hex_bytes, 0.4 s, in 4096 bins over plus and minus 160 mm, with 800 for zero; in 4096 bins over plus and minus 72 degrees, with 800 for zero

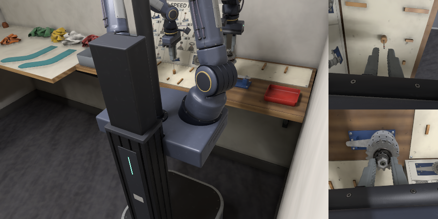R 251 484 1113, 0 100 0, -89 0 46, 26. L -6 558 1231, 0 100 0, -51 0 -86, 15. Base. Camera 1501, -5 58 81, 100 9 0

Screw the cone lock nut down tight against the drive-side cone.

7FE806807804802645C36800800800800800800DD6800800800
